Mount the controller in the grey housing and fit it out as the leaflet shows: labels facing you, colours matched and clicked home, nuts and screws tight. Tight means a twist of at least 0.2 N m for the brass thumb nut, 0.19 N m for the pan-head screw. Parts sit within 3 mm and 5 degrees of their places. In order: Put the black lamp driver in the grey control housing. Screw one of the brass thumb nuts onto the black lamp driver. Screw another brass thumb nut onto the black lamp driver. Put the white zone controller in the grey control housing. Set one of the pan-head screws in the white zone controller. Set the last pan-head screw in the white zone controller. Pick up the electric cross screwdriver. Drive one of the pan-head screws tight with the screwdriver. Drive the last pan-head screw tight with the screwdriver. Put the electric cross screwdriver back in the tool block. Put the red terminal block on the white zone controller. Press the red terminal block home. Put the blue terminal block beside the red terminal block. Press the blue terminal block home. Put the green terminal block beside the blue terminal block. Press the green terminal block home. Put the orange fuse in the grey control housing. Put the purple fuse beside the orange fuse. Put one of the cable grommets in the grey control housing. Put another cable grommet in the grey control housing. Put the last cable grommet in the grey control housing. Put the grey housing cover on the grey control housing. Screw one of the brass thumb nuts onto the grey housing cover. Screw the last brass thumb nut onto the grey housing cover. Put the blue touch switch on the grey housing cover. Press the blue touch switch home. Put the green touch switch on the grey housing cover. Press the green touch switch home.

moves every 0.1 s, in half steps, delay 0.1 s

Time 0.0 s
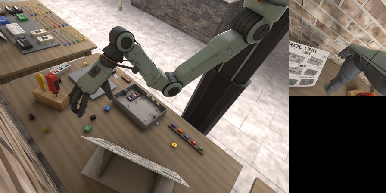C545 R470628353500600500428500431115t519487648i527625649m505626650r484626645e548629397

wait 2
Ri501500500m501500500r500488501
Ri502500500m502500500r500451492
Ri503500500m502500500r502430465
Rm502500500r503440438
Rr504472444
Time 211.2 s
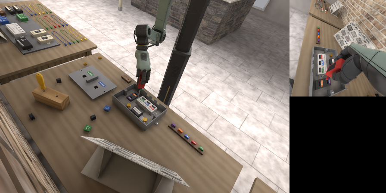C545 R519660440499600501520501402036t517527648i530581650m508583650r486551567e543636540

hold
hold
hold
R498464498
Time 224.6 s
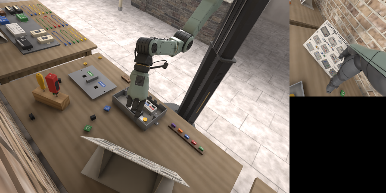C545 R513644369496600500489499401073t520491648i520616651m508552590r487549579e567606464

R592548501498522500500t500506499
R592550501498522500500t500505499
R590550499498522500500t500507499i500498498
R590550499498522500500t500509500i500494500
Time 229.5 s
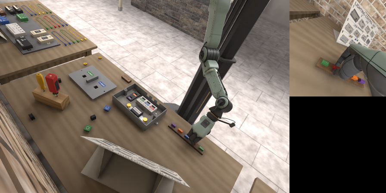C545 R602702367494600495423492437001t520541649i522571650m508552589r487549579e618626476

Rt502516495i502488496m500500496
Rm500500496r500500497
Rm500500496r500500497
Rm500500496r500500497
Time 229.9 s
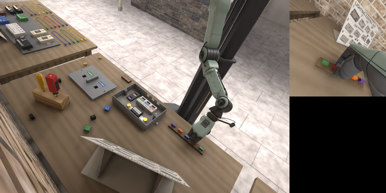C545 R602702368494600495423492437000t520542649i522570649m508552584r487549574e618626476

R498494498m500500496r500501497
R498466498
R495436503m500500496r500501497
R476430523
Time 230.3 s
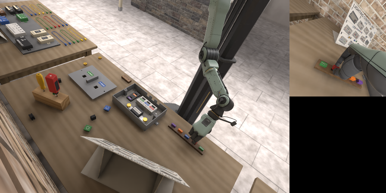C545 R602697367494600495423492437000t520543648i522570649m508552580r487550571e618626477

R452438545i502488496m500501497r500501497
R437458560
R427478569
R423494571
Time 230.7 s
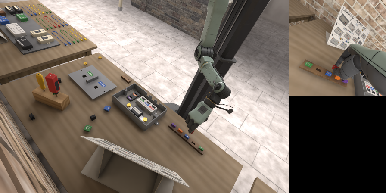C545 R591685378494600495423492437000t520543648i522570649m508553576r487551568e615631487

R423500571
R423500571
R425500571
R425500571
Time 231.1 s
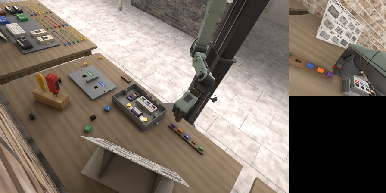C545 R574685394494600495423493437000t520543648i522570649m508553576r487551567e611635503

R423502569500502502500
R423504569
R425504569
R429510568
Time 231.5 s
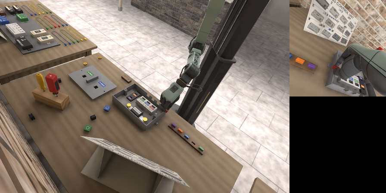C545 R557685409494600495423492437000t520543648i522570649m508553576r487551567e611636514

R434518563
R450530545
R471534527
R488522513
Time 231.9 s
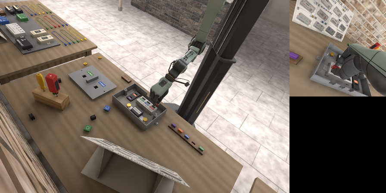C545 R545690421494600495423492437000t520543648i522570649m508553576r487551567e613636520

R496506503
hold
hold
hold
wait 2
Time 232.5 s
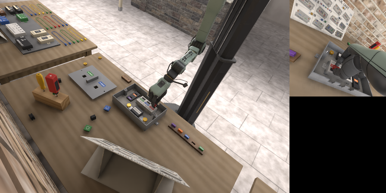C545 R544692422494600495422492437000t520543648i522570649m508553576r487551567e614636521

R500504500
R498508500500500498500
R498510500
R498510500
R500510500500498500500
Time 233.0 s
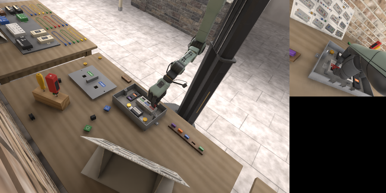C545 R544693422495600495422493437000t520543648i522570649m508553576r487551567e613636520

R500510500
R500512500
R500508500
hold
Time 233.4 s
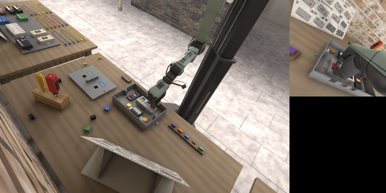C545 R543696422495600495423493437000t520543648i522570649m508553576r487551567e613636520

hold
Rt502510497i501491497m500501500r500501500
Rt500503499i500497499m500501500r500501500
Rt500499500i500501500m500499500r500499500
Rm500499500r500499500
Rt500499500i500501500
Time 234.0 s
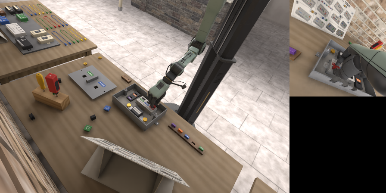C545 R543696422495600495423493437002t520542648i521572650m508553576r487551567e613636520

Rt500499500
Rt500496500i499503500
Ri499504500
Ri500504500
hold
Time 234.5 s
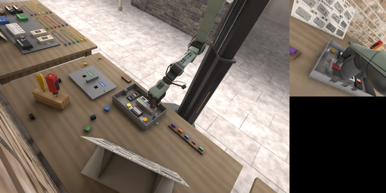C545 R544696422495600495423493437006t519538648i521574649m508553576r487551567e613636520

Ri500502500
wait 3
R500498500
R500490500i500499500
R500482498t500499500m500500504r500499504
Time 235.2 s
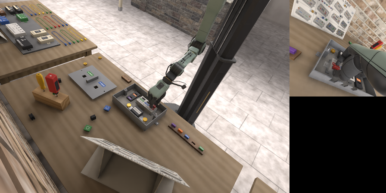C545 R544696422495600495423493437008t519537648i521577649m508553576r487551567e613636520

R495474495498500502500m500500507r500499506
R488474492495500507500t500498500m500499509r500497508
R479486488495500507500i499500500m500500505r500499507
R479498486497500505500m500500503r500499506
